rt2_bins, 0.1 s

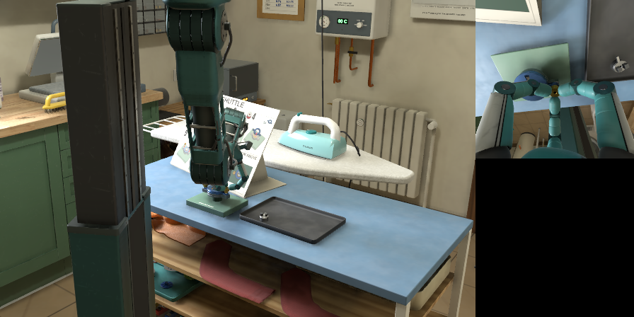R 68 435 66, -1 0 -100, 36 -93 -1, 13, tips 0 -15 136, 13 8 136, -13 7 136. Base. Camera 307 -1081 691, -13 94 -32, 99 14 1

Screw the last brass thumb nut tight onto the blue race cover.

0 128 128 128 128 128 128 224 128 126 128 129 129 128 127 129 128 128 128 128
